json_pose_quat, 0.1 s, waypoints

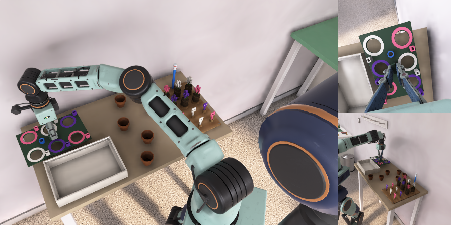R 672 -160 72, 1 0 -100, 77 -64 0, 13. Base. Camera 117 355 1018, 13 -63 -77, -96 -28 7
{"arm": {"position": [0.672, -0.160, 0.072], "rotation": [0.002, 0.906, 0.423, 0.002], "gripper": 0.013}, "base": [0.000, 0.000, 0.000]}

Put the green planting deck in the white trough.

{"arm": {"position": [0.660, -0.154, 0.096], "rotation": [0.000, 0.903, 0.429, 0.002], "gripper": 0.008}}
